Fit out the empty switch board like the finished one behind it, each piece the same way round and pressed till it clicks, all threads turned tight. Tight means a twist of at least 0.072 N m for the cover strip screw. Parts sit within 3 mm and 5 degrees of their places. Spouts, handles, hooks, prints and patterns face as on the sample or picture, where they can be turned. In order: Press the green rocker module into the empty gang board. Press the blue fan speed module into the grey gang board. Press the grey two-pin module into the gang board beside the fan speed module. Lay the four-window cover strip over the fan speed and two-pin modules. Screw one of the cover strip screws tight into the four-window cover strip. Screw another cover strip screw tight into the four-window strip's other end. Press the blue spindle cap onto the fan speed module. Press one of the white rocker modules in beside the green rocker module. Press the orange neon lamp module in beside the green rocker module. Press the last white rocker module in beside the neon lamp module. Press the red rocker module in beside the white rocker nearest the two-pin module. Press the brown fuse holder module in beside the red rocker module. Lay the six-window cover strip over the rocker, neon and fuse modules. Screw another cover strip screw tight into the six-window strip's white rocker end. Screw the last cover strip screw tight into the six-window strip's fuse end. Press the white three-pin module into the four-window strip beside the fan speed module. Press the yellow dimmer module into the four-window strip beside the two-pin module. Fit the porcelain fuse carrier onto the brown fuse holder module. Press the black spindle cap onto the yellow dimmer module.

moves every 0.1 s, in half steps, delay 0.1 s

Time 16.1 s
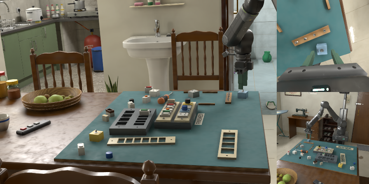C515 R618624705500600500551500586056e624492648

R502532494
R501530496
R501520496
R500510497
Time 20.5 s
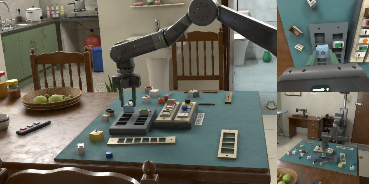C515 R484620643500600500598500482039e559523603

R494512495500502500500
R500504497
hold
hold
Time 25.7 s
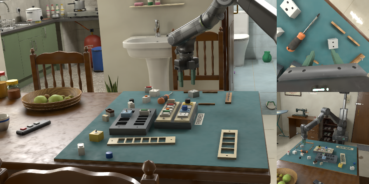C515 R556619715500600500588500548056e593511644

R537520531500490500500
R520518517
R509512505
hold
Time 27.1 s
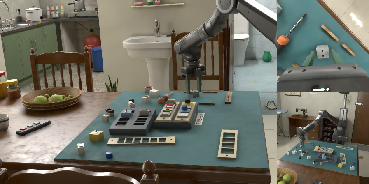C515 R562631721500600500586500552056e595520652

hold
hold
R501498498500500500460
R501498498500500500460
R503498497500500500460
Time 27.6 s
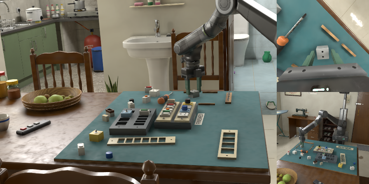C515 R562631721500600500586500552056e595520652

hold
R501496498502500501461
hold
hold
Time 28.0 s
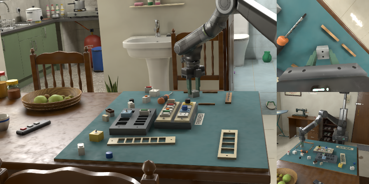C515 R562631721500600500586500552039e595520652

R500494497
R496484492500502500500
R483464477500506500500
R466446460500510500500
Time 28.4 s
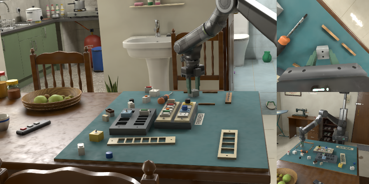C515 R561629720500600500586500551039e595519651

R445436438500514500500
R428436421500518500500
R419450413500520500500
R417470409498522499500
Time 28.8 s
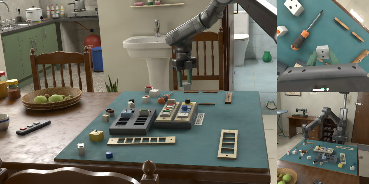C515 R548617706500600501591500540039e591509641

R416486407498522499500
R416494407500520500500
R417498409500520503500
R417498409499522502500
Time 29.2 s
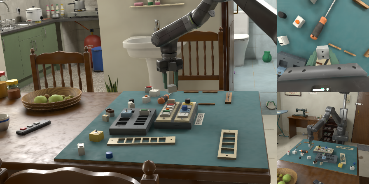C515 R530614686501600500597499525039e583505629

R417498409500522500500
R416498407500522500500
R416498407500522500500
R417496409499520502500
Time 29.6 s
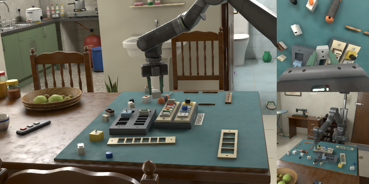C515 R512614667501600500600499509039e574507618

R417498409500520503500
R417498409502522501500
R419498410500522500500
R424500417499520502500
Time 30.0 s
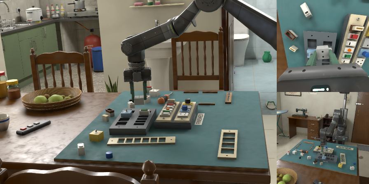C515 R494614647500600501600500493039e566512606

R436502430499516502500
R450510444500512500500
R470526464500508500500
R483540480
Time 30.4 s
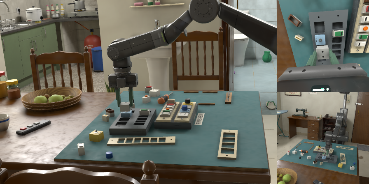C515 R481616633501600500598500482039e559520598

R495534493499502502500
R500520497
R503506500
hold
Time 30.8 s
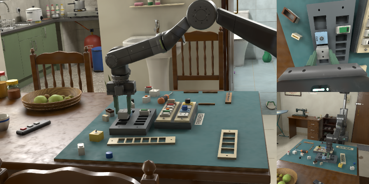C515 R479623631500600500598500480039e557525597

hold
R501502498
R501506498
R501510498503500500500
R503510500
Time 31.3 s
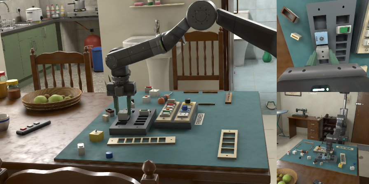C515 R479623631500600500598500480039e556526597

R503512500
R503514500
R503520500
R501524498
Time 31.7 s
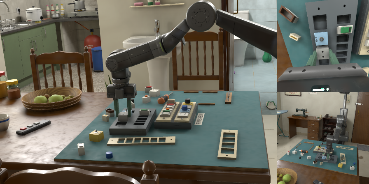C515 R479625631500600501598500480039e556527596

R501526498
R501530498
hold
hold
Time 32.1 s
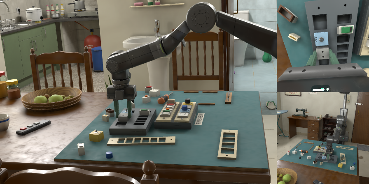C515 R479627631500600501598500480039e555528597

R503514500
R503508500
R501504498500500500500
R501500498
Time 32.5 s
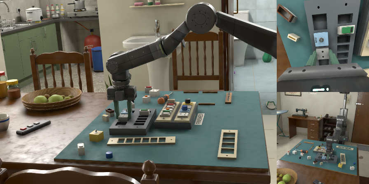C515 R480627631500600501598500480039e555528597

hold
hold
R501500498500500500531
hold
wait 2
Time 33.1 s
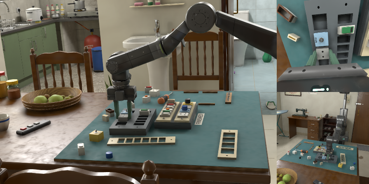C515 R480627631500600501598500480039e556528597

hold
hold
hold
hold
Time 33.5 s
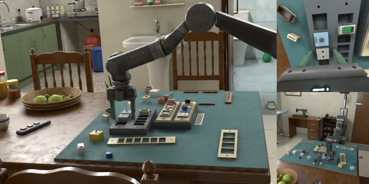C515 R479628631500600501598500480070e555528597

R504494498
R508488494
R523474483
R545460465
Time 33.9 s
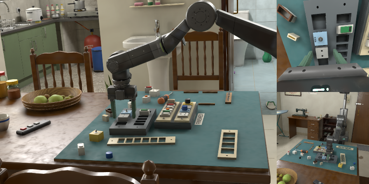C515 R480626630500600501598500480070e556526596

R568458448498500499500
R588470430498502499500
R599486424500502497500
R603494419500502497500
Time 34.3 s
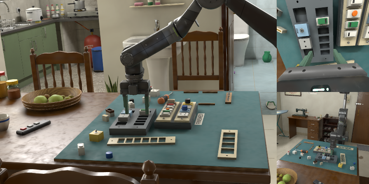C515 R496619618500600500598500480070e564508591

R603498419
R603498419
R603500422498502496500
R603500422
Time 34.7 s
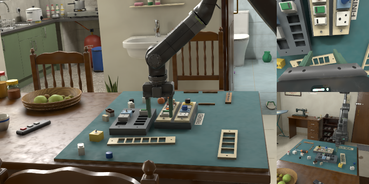C515 R518619601501600500598499479070e574492581

R601500421
R603498419498502499500
R601498421
R603498422498502496500
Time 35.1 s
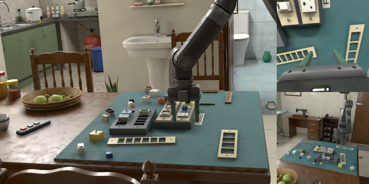C515 R540619584502600499597498477070e584482572

R600498422
R595500426
R583504437
R566514451498502499500
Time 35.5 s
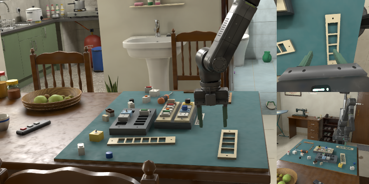C515 R561619568504600499597496477070e593476561

R543518468
R524520484498500499500
R511514493
hold
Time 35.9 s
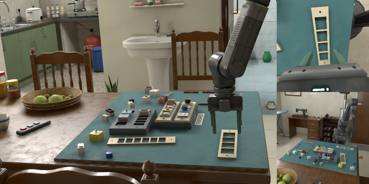C515 R569623562504600498597495476070e595476555

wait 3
R502500501
R500500503
R500500503
hold
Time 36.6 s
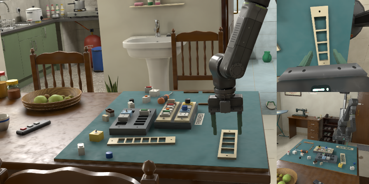C515 R569623562505600498597495476070e594477555

hold
R505500510502500501504
R507502516502500504500
R509506523500502506500
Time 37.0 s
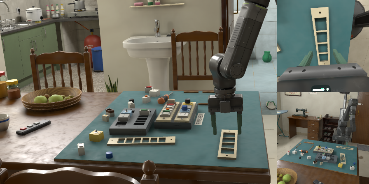C515 R570624564504600499597496476070e594477555

R508512525502502507500
R509524521
R505536512
R503542505502500501500
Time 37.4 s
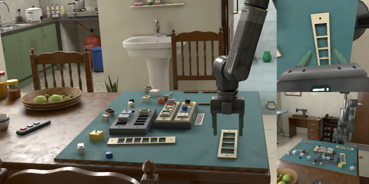C515 R571628568500600500597499475074e591478556

R502538501
R503526500
R502512501
hold
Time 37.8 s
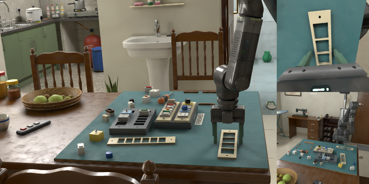C515 R571635568500600500597500475074e583485555

hold
R502498501500500500460
R502500501500500500460
R503500500500500500460
hold
R502498501500500500460
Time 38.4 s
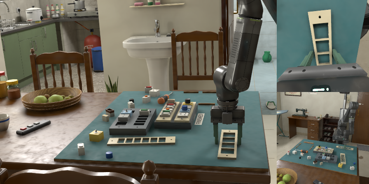C515 R571635568500600500597500475057e582486555

R502498501500500500490
R502498501500500500490
R500494500500500500490
R497488503
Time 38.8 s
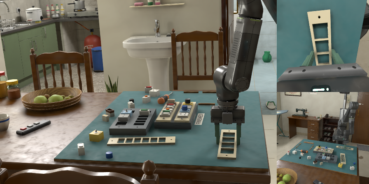C515 R571635568500600500597500475057e582486555

R486470514
R468454528
R444438544
R427434558500498500500
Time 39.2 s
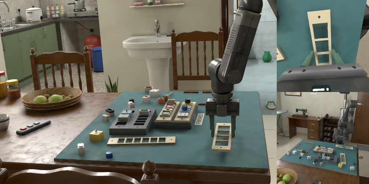C515 R566628572500600500597500476057e587481559

R416442568
R411456571
R409474573
R409488573502498501500
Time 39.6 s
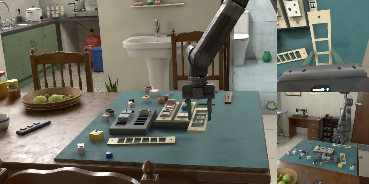C515 R547617587500600500597500476057e590477571

R409496573
R411498571500498500500
R411500571
R409500573
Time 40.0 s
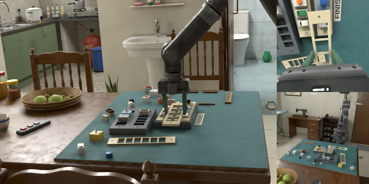C515 R527616602501600500597499478057e582484580

R408498571500498503500
R409498570
R411498571502498501500
R411498571
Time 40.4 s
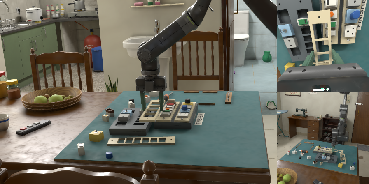C515 R507616617501600500598499479057e572495588

R412498570
R417498566500498503500
R431500554
R445504543
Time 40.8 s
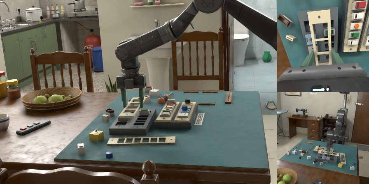C515 R488616632500600500598500480057e563512596

R464518527
R480532514
R493528505
R499516502
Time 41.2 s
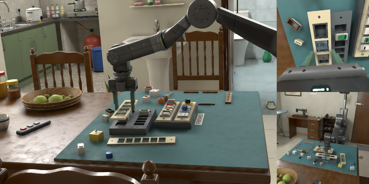C515 R481621637500600500598500480057e558524600

R501504498
hold
hold
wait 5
R503500497501500498500
